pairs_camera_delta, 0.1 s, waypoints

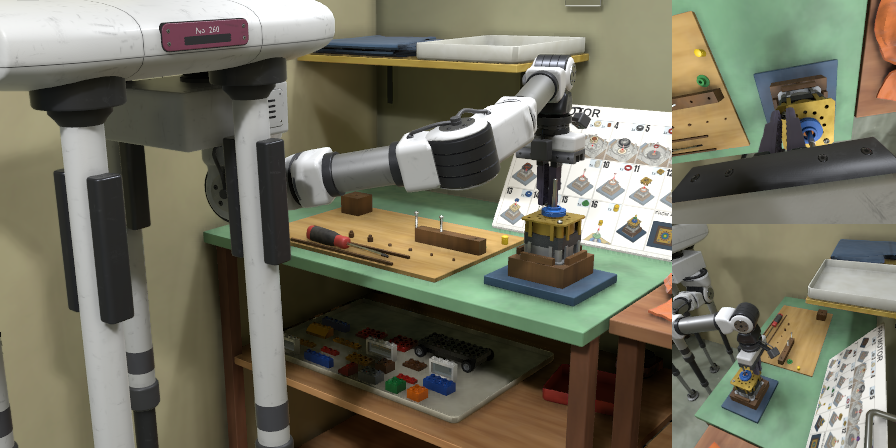R 382 -45 1552, 3 96 27, 77 15 -62, 8. Base. Camera 1309, -2 -96 -27

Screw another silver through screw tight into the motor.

position x=+0 y=+5 z=+1 rotation rx=+0.0 ry=+0.1 rz=+0.0 grip=-8 | base forward=+0 left=+1 turn_left=+0.0
